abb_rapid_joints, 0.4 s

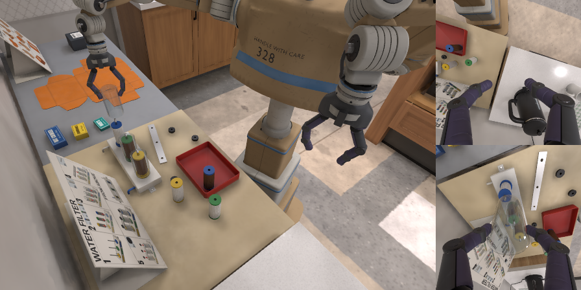R joints 110 68 -111 74 -79 19 -43, 407 -510 289, 16 21 -96, -78 63 1, 52, tips 0 -34 146, 0 34 146. L joints 138 20 -120 86 -84 45 57, 406 237 462, 0 0 -100, -1 100 0, 54, tips 0 35 146, 0 -35 147. Torso joints 632. Base. Camera 871 255 888, -58 -37 -72, -56 82 4
T_ROB_R: MoveAbsJ [110.5,67.7,-110.9,74.3,-79.0,19.0,-43.1], vmax, fine, tool0;
T_ROB_R: g_MoveTo 51.6;
T_ROB_R: Set_thumb [0.0,-34.0,145.5];
T_ROB_R: Set_index [0.0,34.2,146.1];
T_ROB_L: MoveAbsJ [137.8,19.7,-120.3,85.9,-84.0,44.6,56.6], vmax, fine, tool0;
T_ROB_L: g_MoveTo 53.6;
T_ROB_L: Set_thumb [0.0,35.3,145.6];
T_ROB_L: Set_index [0.0,-34.9,146.5];
Set_torso [631.7];
Set_base [0.0,0.0,0.0];

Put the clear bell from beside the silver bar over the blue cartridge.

T_ROB_R: MoveAbsJ [103.5,66.7,-111.7,71.1,-71.8,18.7,-44.4], vmax, fine, tool0;
T_ROB_R: g_MoveTo 37.0;
T_ROB_R: Set_thumb [0.0,-10.8,138.8];
T_ROB_R: Set_index [0.0,0.2,135.2];
T_ROB_L: MoveAbsJ [137.9,19.6,-120.3,85.8,-84.1,44.7,56.5], vmax, fine, tool0;
T_ROB_L: g_MoveTo 53.7;
T_ROB_L: Set_thumb [0.0,35.5,145.6];
T_ROB_L: Set_index [0.0,-34.9,146.6];
